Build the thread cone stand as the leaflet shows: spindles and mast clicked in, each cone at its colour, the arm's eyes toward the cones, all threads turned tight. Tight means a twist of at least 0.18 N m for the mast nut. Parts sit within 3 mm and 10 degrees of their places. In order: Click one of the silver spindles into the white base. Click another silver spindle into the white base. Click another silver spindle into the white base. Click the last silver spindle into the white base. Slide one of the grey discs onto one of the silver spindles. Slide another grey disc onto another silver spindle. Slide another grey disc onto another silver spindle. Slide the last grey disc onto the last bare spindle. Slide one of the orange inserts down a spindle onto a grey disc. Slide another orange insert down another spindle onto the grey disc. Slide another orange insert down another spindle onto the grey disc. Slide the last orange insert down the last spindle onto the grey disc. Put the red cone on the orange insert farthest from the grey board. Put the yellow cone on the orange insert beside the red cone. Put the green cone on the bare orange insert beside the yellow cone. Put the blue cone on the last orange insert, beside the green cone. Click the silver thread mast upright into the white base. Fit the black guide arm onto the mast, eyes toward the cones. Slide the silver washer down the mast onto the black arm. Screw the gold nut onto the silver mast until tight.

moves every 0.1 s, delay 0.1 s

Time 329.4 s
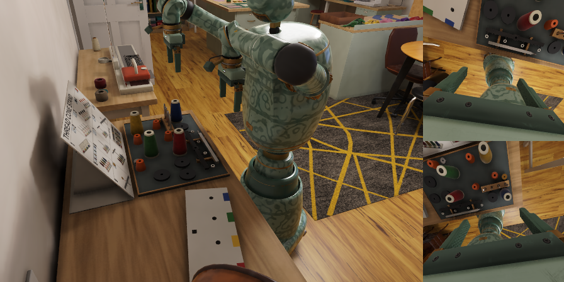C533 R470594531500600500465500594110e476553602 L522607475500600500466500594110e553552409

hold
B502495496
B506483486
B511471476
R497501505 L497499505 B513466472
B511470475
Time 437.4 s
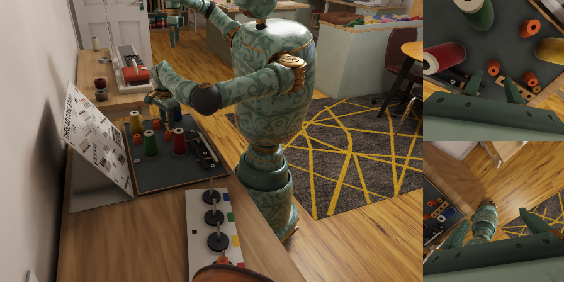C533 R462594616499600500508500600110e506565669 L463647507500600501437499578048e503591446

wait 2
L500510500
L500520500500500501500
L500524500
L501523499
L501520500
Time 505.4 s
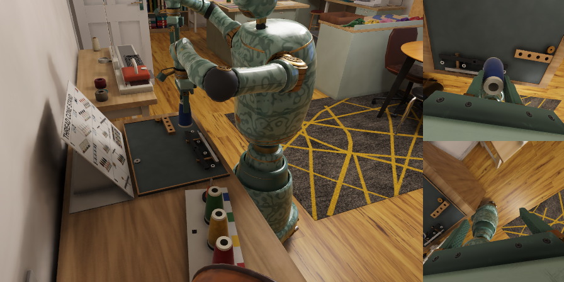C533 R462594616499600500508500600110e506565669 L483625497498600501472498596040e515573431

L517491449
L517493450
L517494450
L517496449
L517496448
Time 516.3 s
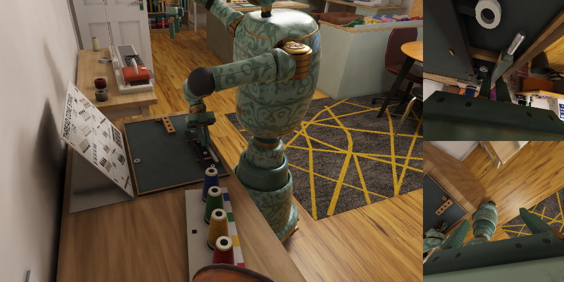C533 R462584616499600500508500600110e507554668 L502660490524571434594500534011e499585465

L497466486503497501500e506473476
L495463475506494502500e514472461
L492464467509490504500e524473448
L491466464512487506500
L491467463514486508500
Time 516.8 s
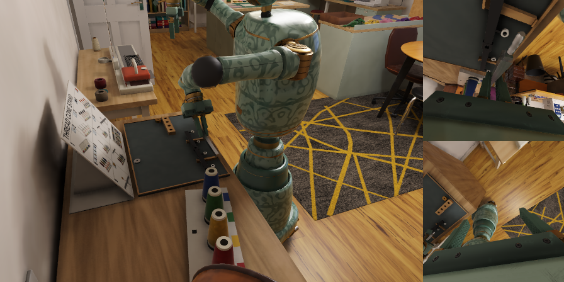C533 R462584616499600500508500600110e507554668 L500645482525577441592500540011e505571448

L491466463514486509500
L491466463514485510500
L491467464514484511500
L492467463514483513500
L493466463513483514500
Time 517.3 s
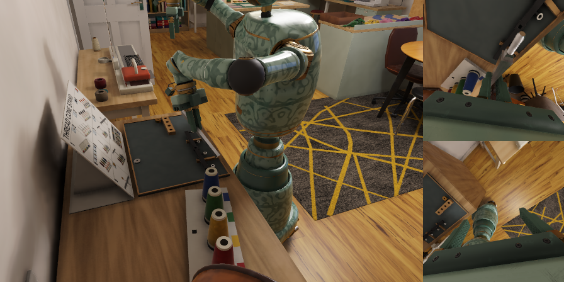C533 R462584616499600500508500600110e507554668 L494624460521595476575500566011e531564421

L494465462512483515500
L494465461512483516500
L495468459511482518500
L497473456510480521500
L499479452510479523500
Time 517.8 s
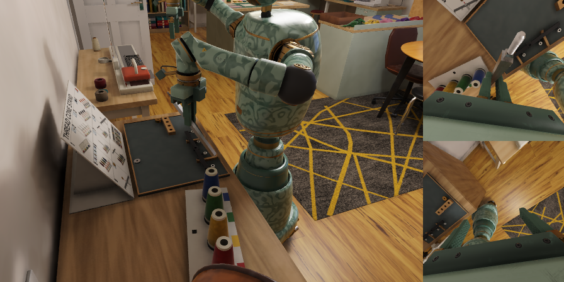C533 R462584616499600500508500600110e507554668 L490606439495600503550500587011e558565409

L500485449508479524500
L502493447506479524500
L504502448504480523500
L505516453502483520500
L506530458500486517500
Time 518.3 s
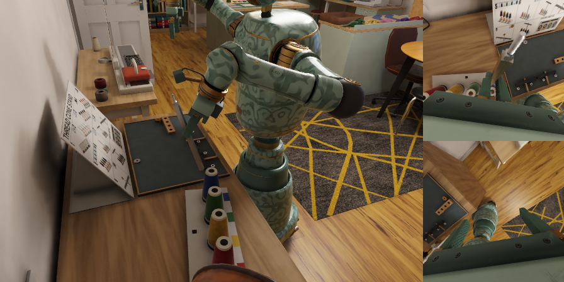C533 R463584616499600500508500600110e507554668 L490600411450586507513499599011e587572407

R500500500 L507537461499487515500
L508537464499489513500
L509536468499493509500
L508533473500496504500
L506527482500498501500
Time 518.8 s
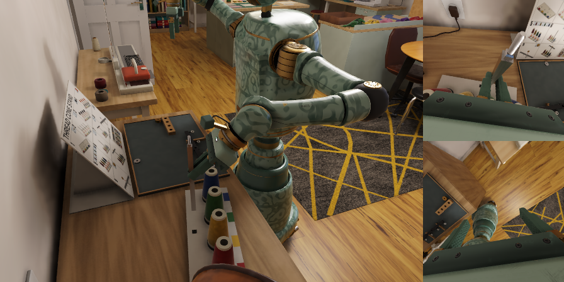C533 R463584616499600500508500600110e507554668 L493617390429570494491500600011e602575412

L503520490
L502511497
L501504500
hold
hold
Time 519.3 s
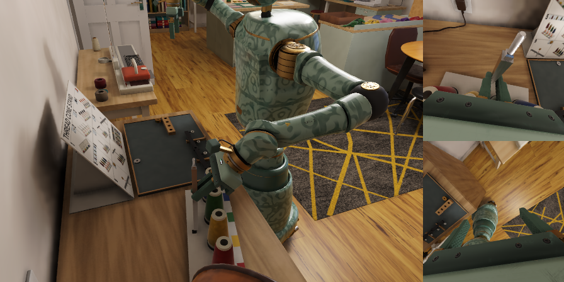C533 R463584616499600500508500600110e507554668 L495626384428569492489500599011e602576411

hold
hold
hold
L500499500
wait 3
L500500501500500501500
L498502501500501501500
L498504501
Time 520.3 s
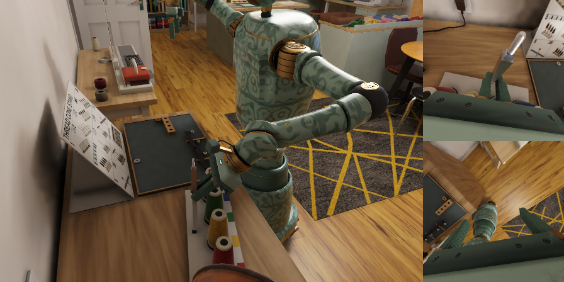C533 R463584616499600500508500600110e507554668 L494626384428569492489500599011e602576411

L499505501
L500505500
L500505500
L500505501
L501505500
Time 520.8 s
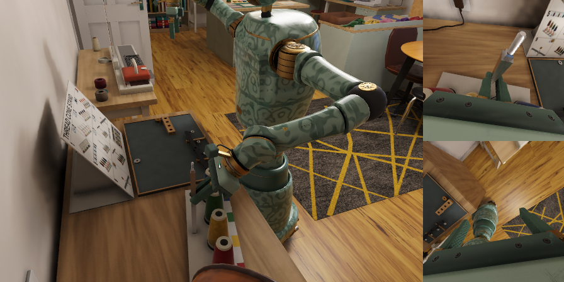C533 R463584616499600500508500600110e507554668 L494629384428569493490500599011e600576411

L501504500
hold
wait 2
L500500500
L500502500
L500504500
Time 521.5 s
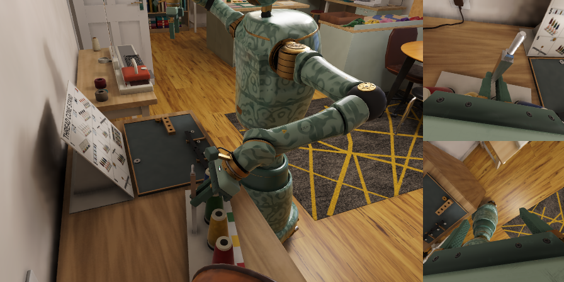C533 R463584616499600500508500600110e507554668 L494631384428569493490500599011e600576411

L500505500
L501506500
L501508500
L500511500
L500501499500500500500
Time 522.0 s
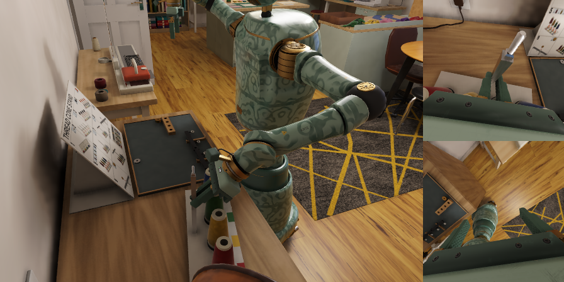C533 R463584617499600500508500600110e507554668 L494632384427568493490500599011e600576411

L501499500500500499500
hold
hold
hold
hold
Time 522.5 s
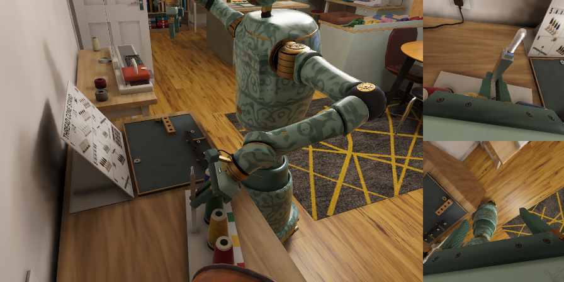C533 R463584616499600500508500600110e507554668 L493632384427568493490500599011e600576411

L501498500500500498500
hold
hold
hold
hold
L501499500500500500500
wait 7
L500499500500500500515
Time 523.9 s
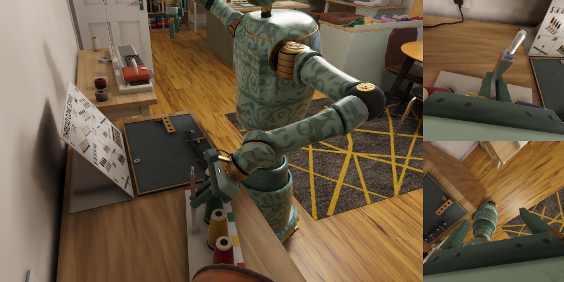C533 R462584616499600500508500600110e507554668 L493632384428569493490499599011e600576411

hold
L501498500
hold
L502497501
L510490502
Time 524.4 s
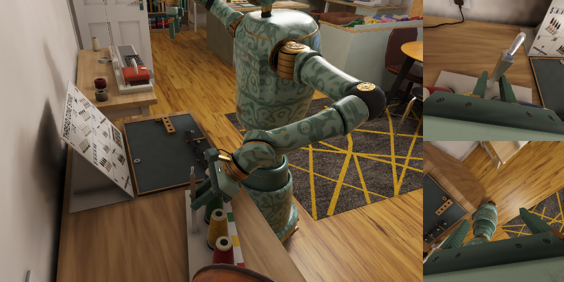C533 R463584616499600500508500600110e507554668 L494632384428569493490499599026e600576411

L517480503
L517467505
L512456506
L504450508
L498450513500502498505
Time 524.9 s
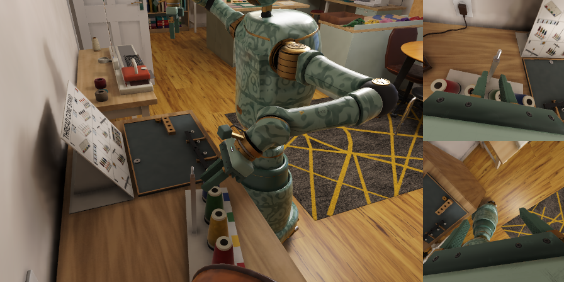C533 R463584616499600500508500600110e507554668 L501615386428569493489500599026e608574414

L493461525500508495500
L489478538500513493509e483502492
L487500546500517490500
L487516551500520488508
L488523552499521488500
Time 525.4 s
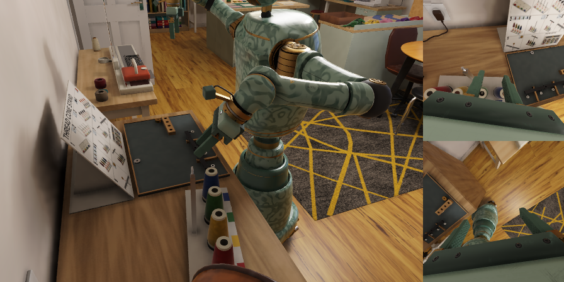C533 R463584616499600500508500600110e507554668 L497603401435576504507501600040e603574412

L491523552497522487509
L492523552496523487500
L493523551495523487508
L495523550494523487500
L496522549493523488500
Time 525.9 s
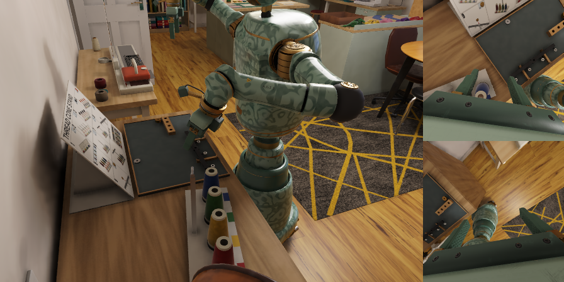C533 R462584616499600500508500600110e507554668 L492617432464591520551501586065e585574407

L497522549492523489500e453503499
L498522550491523490500e449502503
L499522548490522491500
L500522548490521492500
L501522549490520494500
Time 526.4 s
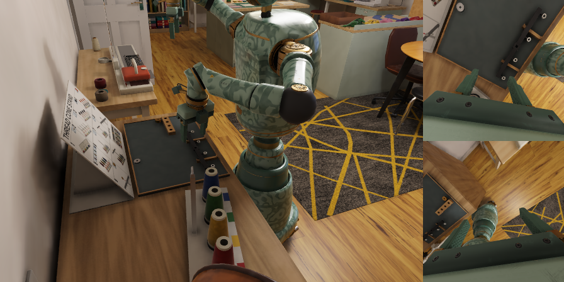C533 R462584616499600500508500600110e507554668 L491629457488598514580501560065e558576408

L501521547491518495500
L501520542493514497500
L500518535496509498500
L500516526498504499500
L501512516
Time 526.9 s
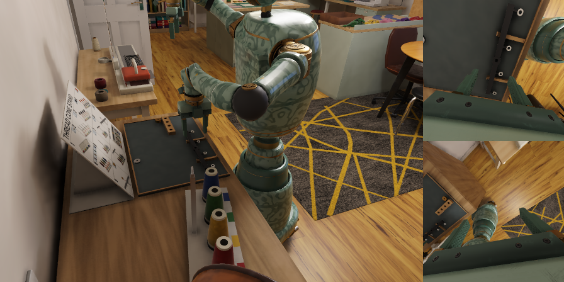C533 R462584616499600500508500600110e507554668 L492641482500600500594500534065e532580419

L501507508
hold
hold
hold
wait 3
L500507500501500500487
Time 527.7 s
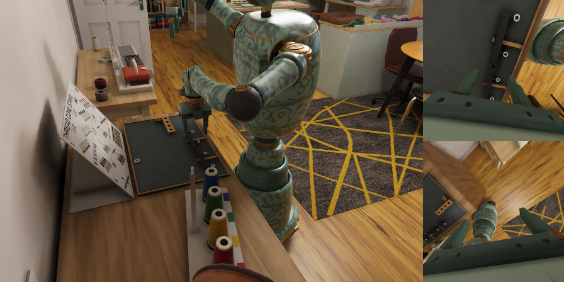C533 R462584616499600500508500600110e507554668 L492644485500600500594500534065e528582422

L500516500501500500471
L500521500
L500522500500500501497
L500522500
L500520500
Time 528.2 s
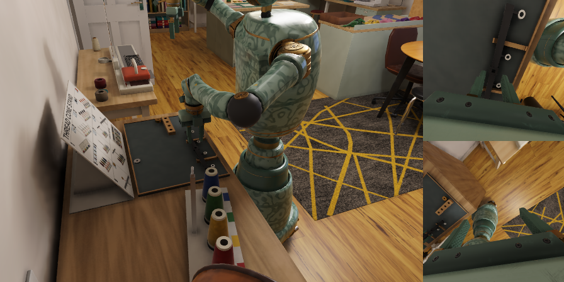C533 R462584616499600500508500600110e507554668 L492651485500600501594500534034e529588422

L500516500
L501511500
L501505499
hold
L500500500
